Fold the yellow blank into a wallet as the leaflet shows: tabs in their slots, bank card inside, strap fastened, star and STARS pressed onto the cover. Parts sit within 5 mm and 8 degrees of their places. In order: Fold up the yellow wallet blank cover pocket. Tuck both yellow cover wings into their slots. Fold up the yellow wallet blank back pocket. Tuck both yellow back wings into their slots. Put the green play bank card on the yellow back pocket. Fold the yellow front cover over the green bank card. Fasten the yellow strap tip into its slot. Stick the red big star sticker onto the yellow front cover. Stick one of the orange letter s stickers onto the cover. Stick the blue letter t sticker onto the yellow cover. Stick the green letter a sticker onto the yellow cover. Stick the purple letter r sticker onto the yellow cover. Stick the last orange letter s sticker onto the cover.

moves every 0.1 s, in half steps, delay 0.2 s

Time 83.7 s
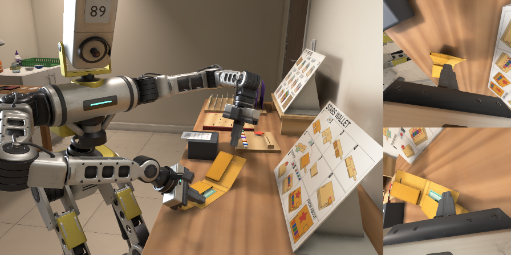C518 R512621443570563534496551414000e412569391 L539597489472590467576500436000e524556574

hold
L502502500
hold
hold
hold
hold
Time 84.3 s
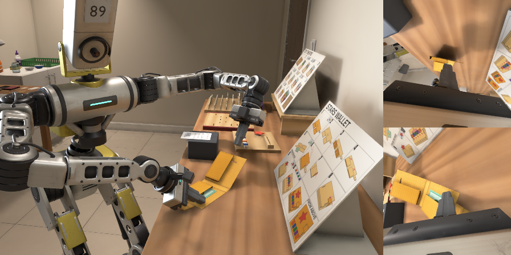C518 R512621443570563534496551414000e412569391 L541597492466585459576500436000e523557576

hold
L512522508488500510500
L523544514473500523500
L519564505467500530500
L503570483466500528500
L483560462473498521500
L469544448484498513500
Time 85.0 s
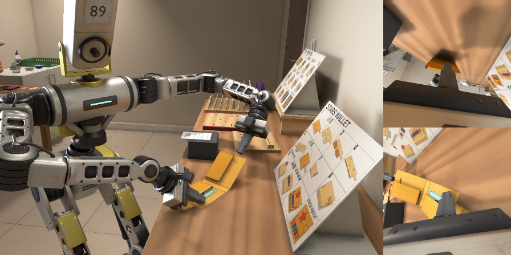C518 R512621443570563534496551414000e412569391 L544609492451566442576500435000e523561576

L463524448493500507500e514504477
L463510451496500503500e511496482
L464500455
L464494457
L467484459
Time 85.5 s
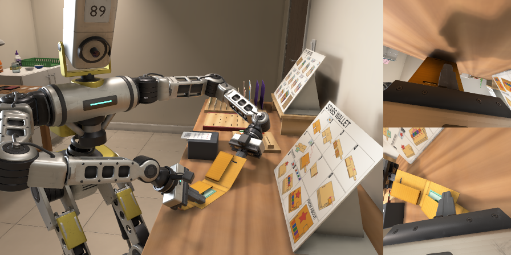C518 R512621443570563534496551414000e412569391 L535615479447557437577500436000e526562571

L469478461
L469482459
L466488457
L464494457
L464498457
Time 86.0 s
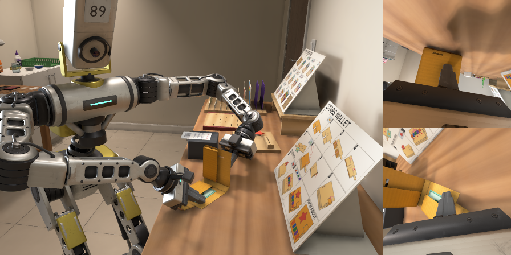C518 R512621443570563534496551414000e412569391 L525611467448557437577500436000e528561567

L467506461
R498510498 L474512468
R498500498501498504500 L484510480
R493488497 L492506491
R482472491 L497504494
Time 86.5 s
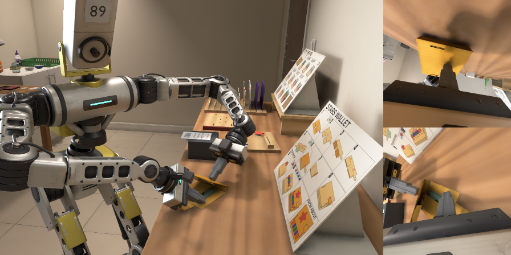C518 R512621443569564535496551414000e412568390 L518612458447557437577500436000e530562561

R469464485498500502536 L495506495
R473476484498504511500 L495510493
R484492489495510521500 L492516491
R488500490495516531500 L495520493
R485502486493518540500 L497518496e504498487
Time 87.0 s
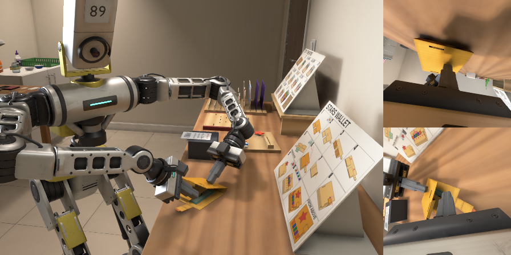C518 R506615440564570532489549414000e409562388 L516614456447557437577500436000e531563559

R483502485493520542500 L498516498e503498491
R483502485493520542500 L498516498
R481502483491520544500
R481498485491520544500
R482498487493520542500
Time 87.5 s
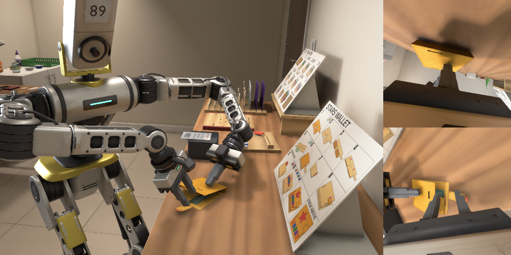C518 R501615436537591516457533416036e418552394 L516615456447556436577499436000e531563558

R482498487493520540500
R486498490493516532500
R491498493496510523500
R495498495498506513500
hold
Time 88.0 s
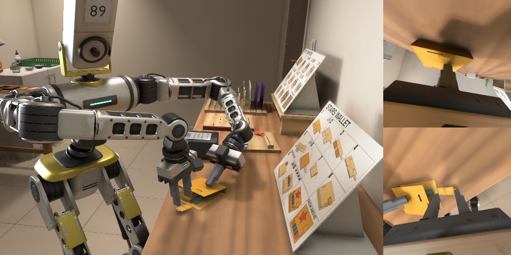C518 R497614433508599507437510423036e428548401 L516615455447556436577499436000e531563558

hold
R502502500
hold
hold
hold
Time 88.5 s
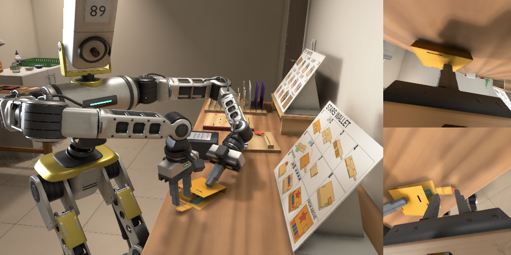C518 R497614433506600507436509424036e428548401 L516616455448556436577499436000e531563558

hold
hold
hold
hold
hold
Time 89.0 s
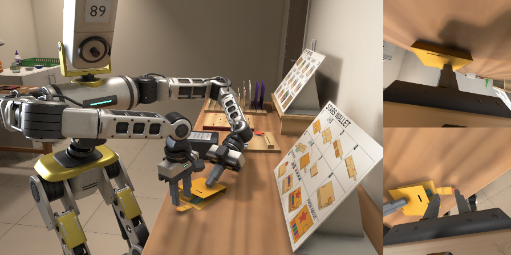C518 R497614433506600507436509424036e428548401 L516616455447556436577499436000e531563558

hold
hold
hold
hold
hold
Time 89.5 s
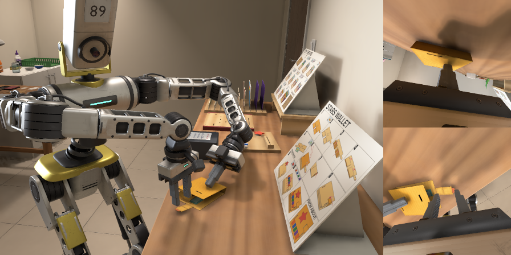C518 R497614433506600507436509424036e428548401 L516616455447557436577499436000e531563558

L500508502
hold
hold
hold
hold
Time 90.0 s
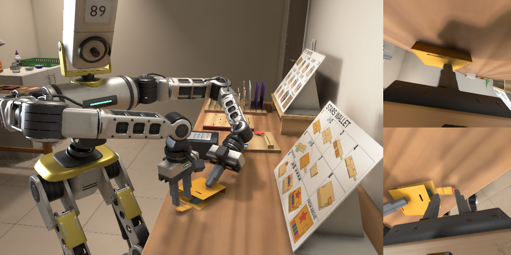C518 R497614433506600507436509424036e428548401 L516616455447557437577500436000e531563558

hold
hold
hold
hold
hold
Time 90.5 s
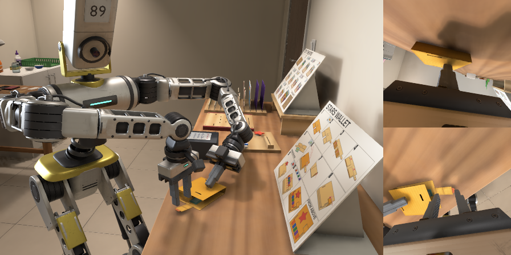C518 R497614433506600507436509424036e428548401 L516616455447557437577500436000e531563558

hold
hold
hold
hold
hold
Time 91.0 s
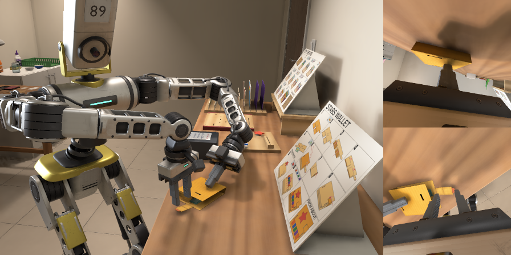C518 R497614433506600507436509424036e428548401 L516616455447557437577500436000e531563558

hold
hold
hold
hold
hold
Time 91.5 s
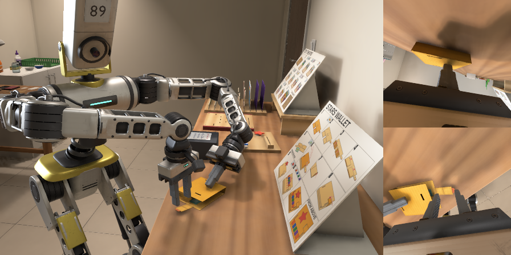C518 R497614433506600507436509424036e428548401 L516616455447557437577500436000e531563558

hold
hold
hold
hold
R510504512516500487504e485508486
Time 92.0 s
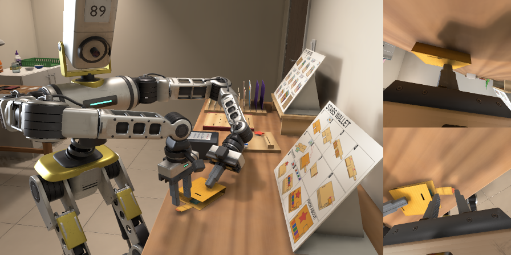C518 R497614433506600507436509424036e428548401 L516616455447557437577500436000e531563558

R521506527532500474500
R524508532539502467500
R523512530539502467500
R515518518525500480500
R507522507509500492500
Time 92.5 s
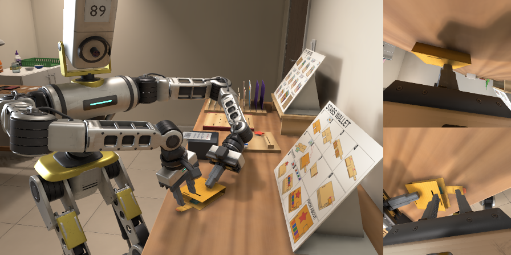C518 R501616439527591532441542431040e420556394 L516616455447557437577500436000e531563558

R502516502 L500494502
L500482500
L500472500
L500470500
L500478500
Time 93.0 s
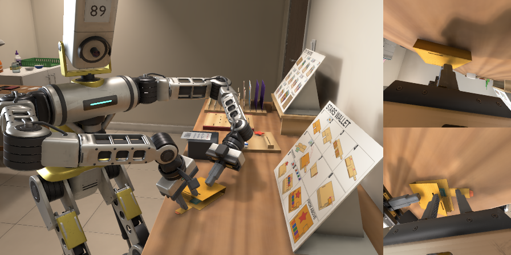C518 R502619440531588535443547433040e419560394 L515613456447557437577500436000e531562558

L500484502500500500540
L497490519500502500540
L494496534500504500540
L494498525500502500540
L497500509500500500540
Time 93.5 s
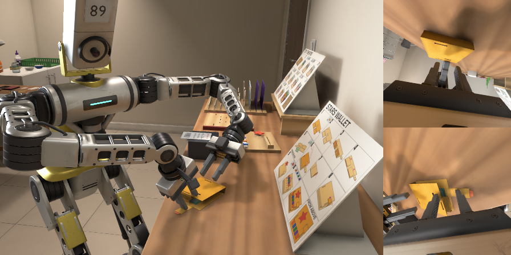C518 R502619440530588535443547433040e419560394 L515609459447557438576500435046e530560562

L500502500500500500535
hold
hold
hold
L498520500
L498540500
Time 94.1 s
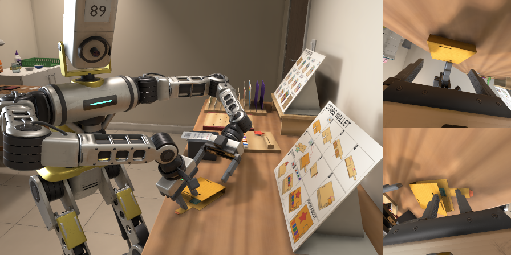C518 R502619440530588535442547433040e419559394 L515609460447557438576500435110e529561563

L500542500
L502534500
L500520500
L500506500500500500484
R500504500
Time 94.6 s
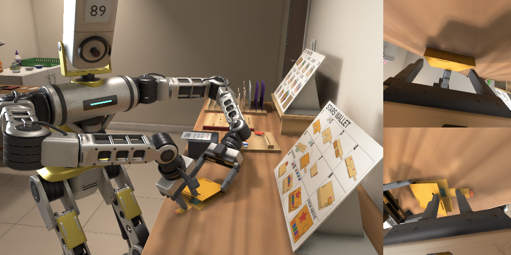C518 R502619440530588535442547433040e419559394 L514618460447557438576500435110e530564562

R500506500
R500510500
R500514500
L497498496
L495496495
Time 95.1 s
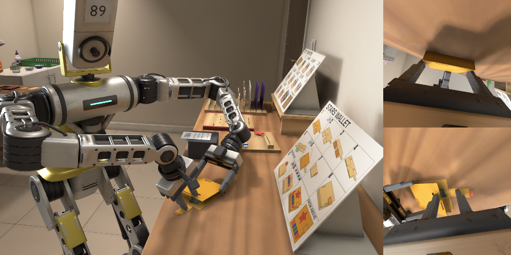C518 R502620440531588535443547433040e419560394 L514618460447558438576500435099e530563562

L495496493
L492496491
L495500493
L495500493
L495502493
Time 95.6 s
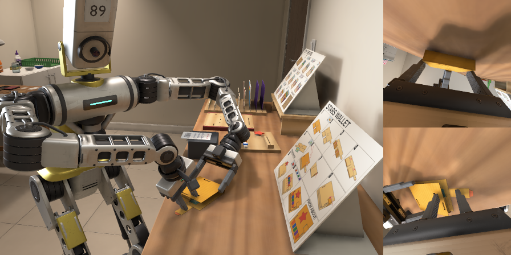C518 R502620440531588535443547433039e420560394 L513617459447557438576499435099e530563561

L495502493
hold
hold
L502500502
L505500503
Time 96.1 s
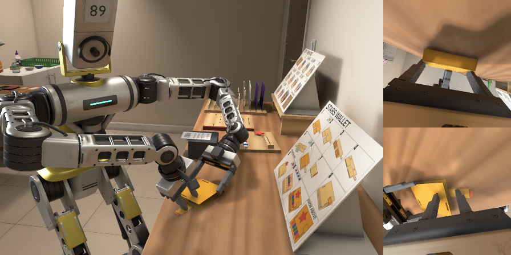C518 R502620440530589535443546433039e420560394 L512617458447557438576499435099e531564560

L505502505
L505506503
L502506502
R500508500 L500506500
R500498500 L500506500
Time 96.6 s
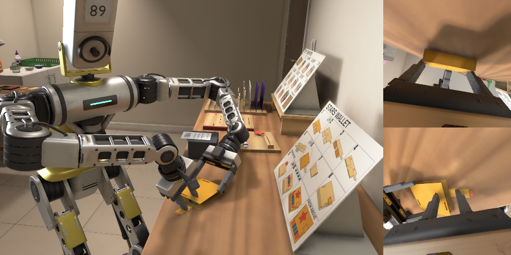C518 R502620440531589535442546433039e420560394 L513618459447557437576499435099e530564560

R497484496498500502496
R485478482484500515500
R472478468466500528500
R469482463461500533500
R472484464465500530500
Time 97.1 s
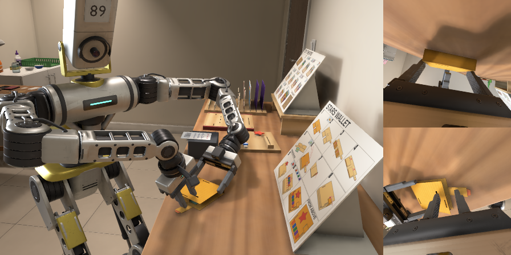C518 R500617438523593527439536429035e422553396 L513618459447557437576499435099e530564560

R482490477477500520500
hold
hold
hold
hold
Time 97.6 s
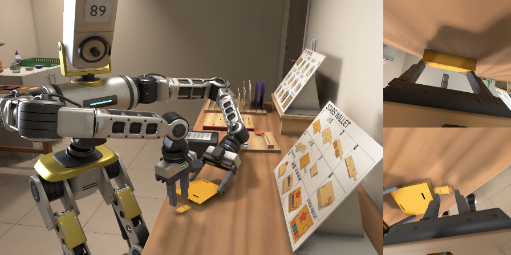C518 R495614432506600507435509424035e426547400 L513618459447557437576499435099e530564560

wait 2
R500520502
R500538502
R502540502502498500500
R502532502504500497500
R505520503502500498500
R505510505
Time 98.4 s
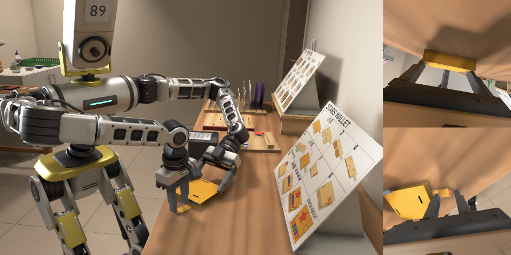C518 R495621432506600508436510424035e427551400 L513618459447557437576499435099e530564560

R508504509
R505500507
R505494505498500502500
R505490505e510486510
R505482507496500503500 Le502494498
